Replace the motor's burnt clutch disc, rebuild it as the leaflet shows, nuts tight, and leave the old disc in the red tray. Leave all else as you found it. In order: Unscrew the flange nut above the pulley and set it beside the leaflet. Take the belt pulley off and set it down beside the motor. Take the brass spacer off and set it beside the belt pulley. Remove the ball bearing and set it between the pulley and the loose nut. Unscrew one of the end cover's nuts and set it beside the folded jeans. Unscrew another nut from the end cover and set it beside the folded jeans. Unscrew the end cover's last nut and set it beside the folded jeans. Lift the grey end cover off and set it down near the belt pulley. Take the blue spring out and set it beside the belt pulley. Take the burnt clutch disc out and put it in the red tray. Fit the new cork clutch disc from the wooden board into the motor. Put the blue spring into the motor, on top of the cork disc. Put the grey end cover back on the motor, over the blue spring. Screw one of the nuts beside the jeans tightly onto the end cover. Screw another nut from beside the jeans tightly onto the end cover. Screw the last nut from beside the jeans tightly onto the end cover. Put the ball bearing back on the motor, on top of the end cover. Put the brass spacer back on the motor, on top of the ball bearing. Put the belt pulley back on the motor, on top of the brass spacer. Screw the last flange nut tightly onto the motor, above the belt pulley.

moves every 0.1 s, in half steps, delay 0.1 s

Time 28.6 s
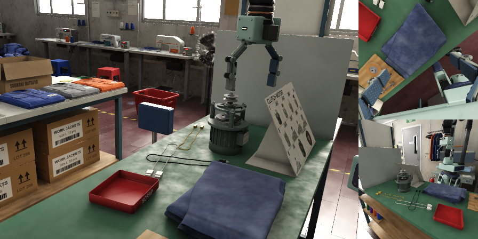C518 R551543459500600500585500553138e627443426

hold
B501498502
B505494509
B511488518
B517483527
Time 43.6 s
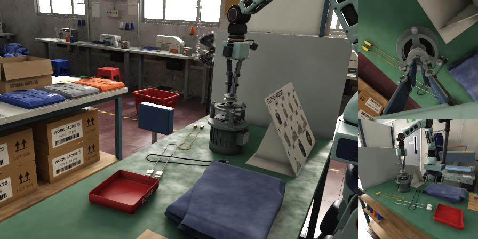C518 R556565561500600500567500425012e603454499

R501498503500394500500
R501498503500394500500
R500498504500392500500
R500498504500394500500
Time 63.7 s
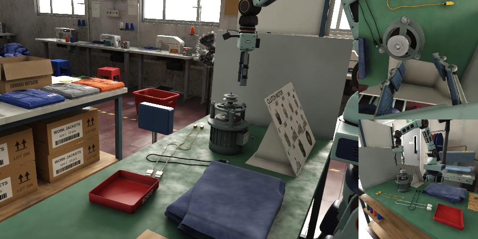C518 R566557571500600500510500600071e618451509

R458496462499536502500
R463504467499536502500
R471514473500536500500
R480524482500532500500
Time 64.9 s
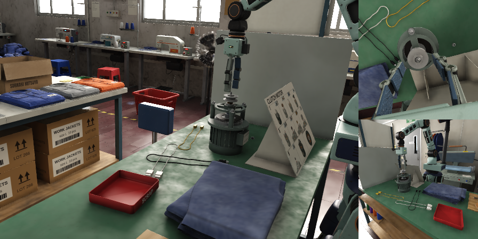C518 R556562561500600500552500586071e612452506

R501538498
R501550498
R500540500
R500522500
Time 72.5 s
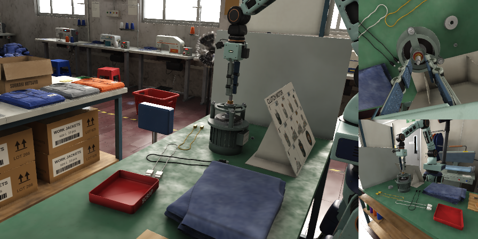C518 R556568561500600500551500586034e610454507

R501526498
R498514499
hold
R500502500
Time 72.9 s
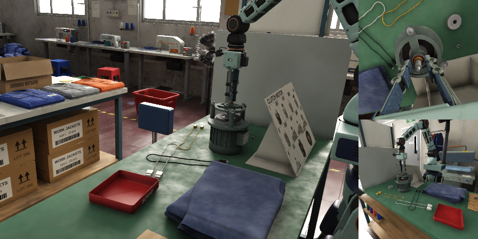C518 R556574561500600500551500586034e608456509

R500500500500500500466
hold
R500500500
hold
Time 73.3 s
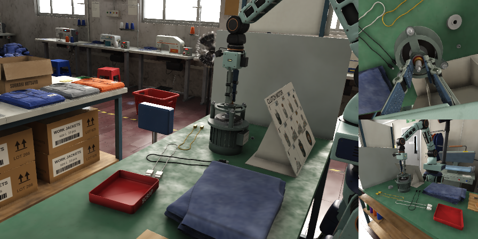C518 R556574561500600500551500586023e608456509

hold
hold
hold
hold
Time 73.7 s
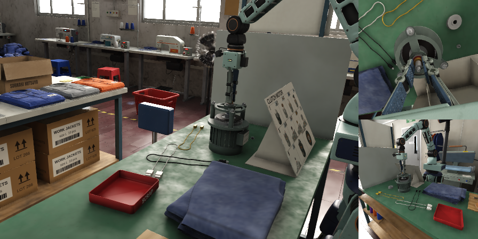C518 R556574561500600500551500586021e608456509

R500478500
R500454500
R500438500
R500436504
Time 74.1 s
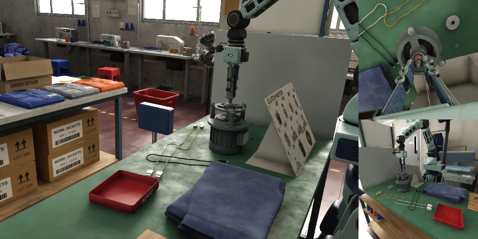C518 R556568561500600500551500586021e609454507

R500442531
R502458561
R501492585
R501524598
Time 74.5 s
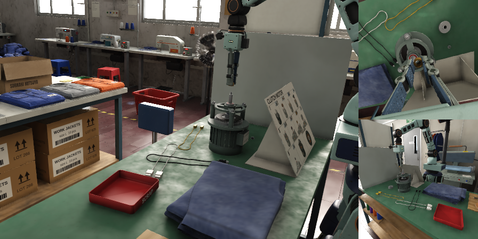C518 R556557570500600500551500586021e611454508

R501548596
R501560589
R500570582
R500578578
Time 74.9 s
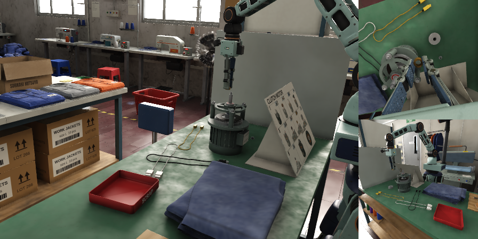C518 R556568590500600499551501586021e605464522

R502586570
R500590564
R499592562
R500592560
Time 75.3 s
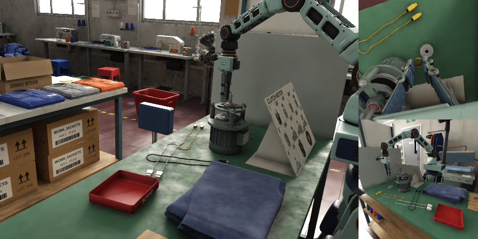C518 R556586604500600499551501586021e600479535

R501592558
R500594555
R500600542
R499602526
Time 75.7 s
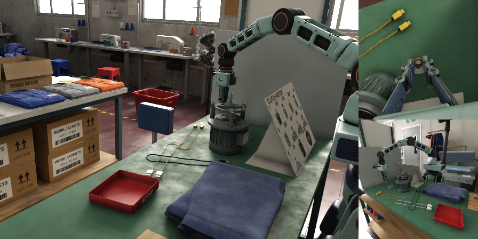C518 R557606616501600499551501586021e597498546

R497584512
R498562504
R500540500
R501526498
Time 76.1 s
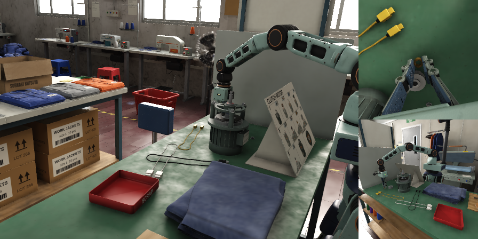C518 R557623618500600499551500586021e596513550

hold
hold
hold
R500500500500500500513
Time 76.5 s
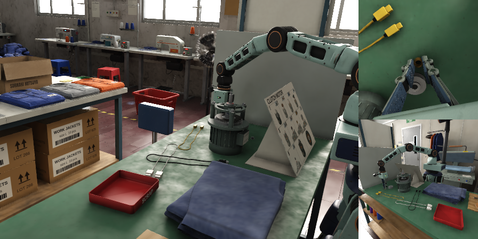C518 R557625618500600500551500586021e596514551

hold
hold
hold
R498484499
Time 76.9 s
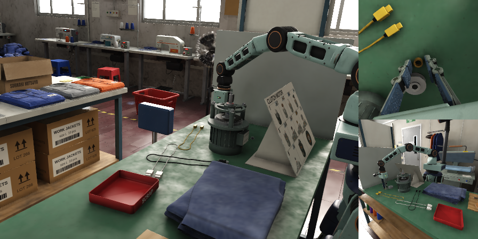C518 R557625618500600500551500586034e596514551

R499456497
R499428488500500500512
R501412476
R500408462
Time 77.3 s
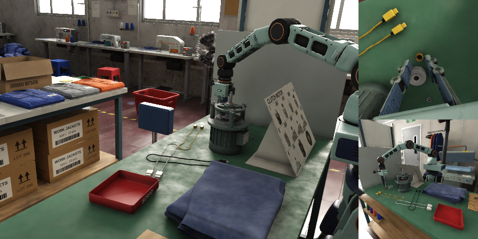C518 R557614617500600500551500586040e597507549

R498408457
R498408454
R499408455
R500408453
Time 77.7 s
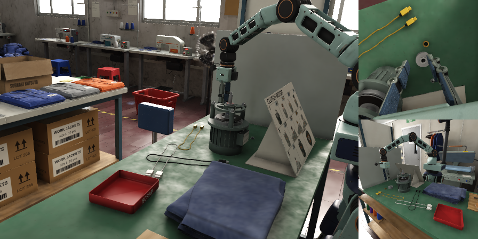C518 R556594608500600500551500586046e599488541

R500408453
R501412452
R500418445
R498424435
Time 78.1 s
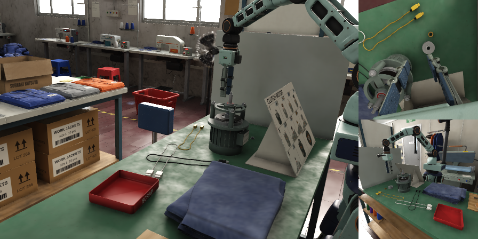C518 R556574597499600500551500586046e602473530

R499430424
R500442418
R500452411
R499466406
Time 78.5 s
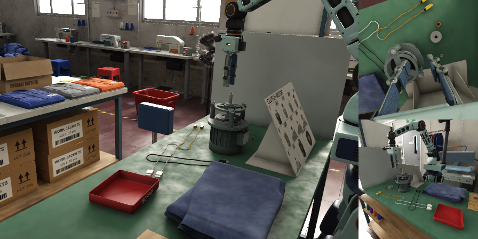C518 R556560580500600500551500586046e607460517

R498482403
R499504420
R500528453
R500532482
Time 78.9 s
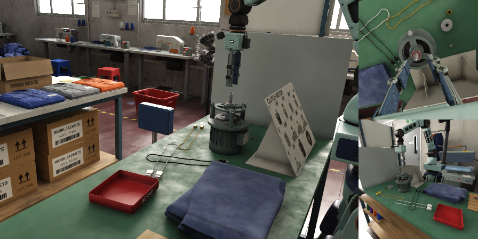C518 R556558562500600500551500586046e613452505

R498518495
R498504499500500500500
hold
hold
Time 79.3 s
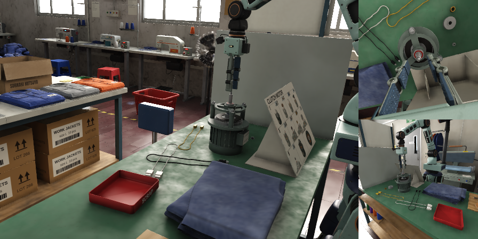C518 R556561561500600500551500586046e612452505

R499526502
R499550502
R500560500
R500554500
